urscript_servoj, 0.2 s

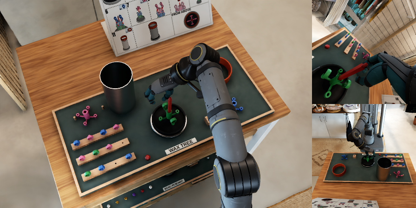R joints 10 22 -6 72 45 85 -96, 531 14 126, 7 8 -99, 24 97 10, 21, tips 13 23 105, 20 56 105, 5 56 106. Torso joints 424. Base. Camera 103 209 968, 43 -19 -88, -41 -91 -1
servoj([0.1667, 0.3824, -0.1096, 1.2581, 0.7926, 1.4909, -1.6794])
rq_move(189)
set_thumb([0.013, 0.023, 0.105])
set_index([0.020, 0.056, 0.105])
set_middle([0.005, 0.056, 0.106])
set_torso([0.424])
set_base([0.000, 0.000, 0.0000])

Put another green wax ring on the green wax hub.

servoj([0.0825, 0.2887, -0.1074, 1.3902, 0.7845, 1.2893, -1.5484])
rq_move(193)
set_middle([0.005, 0.054, 0.105])
set_base([0.000, 0.000, -0.0001])
